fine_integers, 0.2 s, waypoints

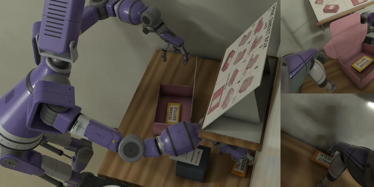R 746 -344 869, 11 14 -98, 86 -51 2, 96, tips 15 -12 123, 24 105 125, 6 106 126, -10 40 66. L 589 125 984, 1 -29 -96, -89 44 -14, 79, tips 15 0 124, 23 -93 125, 6 -94 125, -10 -40 66. Base. Camera 298 -1278 2304, 6 68 -73, 99 -13 -4
74583,-34357,86879,-26573,-15250,-2491,9600,1487,-1193,12267,2377,10496,12458,648,10625,12558,-967,4045,6558,58927,12511,98374,15404,-25364,3860,7855,1536,2,12440,2321,-9332,12537,606,-9375,12513,-995,-4033,6570,0,0,0

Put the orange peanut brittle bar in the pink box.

74779,-34311,85978,-26539,-15219,-2411,9600,1488,-1199,12265,2369,10486,12449,646,10638,12557,-967,4005,6523,58902,12501,98303,15397,-25363,3866,7830,1543,-8,12443,2325,-9313,12539,604,-9356,12513,-995,-4021,6410,16,-6,-1
